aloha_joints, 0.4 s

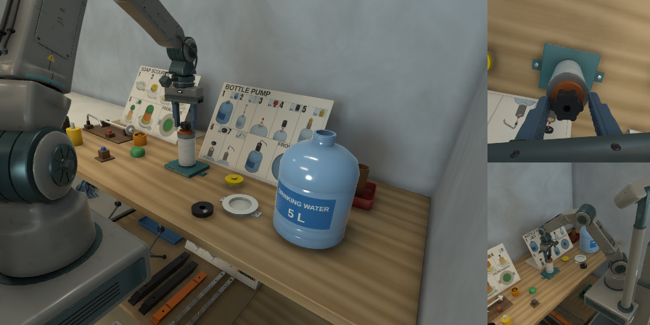R joints -36 28 -24 101 13 54 -10, 542 150 159, 0 -1 -100, -28 96 -1, 47. Torso joints 427. Base. Camera -71 -474 429, 76 49 -42, 56 -83 5
[-0.626, 0.489, -0.424, 1.755, 0.231, 0.948, -0.172, 0.43, 0.427, 0.000, 0.000, 0.000]

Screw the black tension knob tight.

[-0.483, 0.466, -0.239, 1.754, 0.131, 0.937, -0.981, 0.43, 0.426, 0.000, 0.000, 0.000]
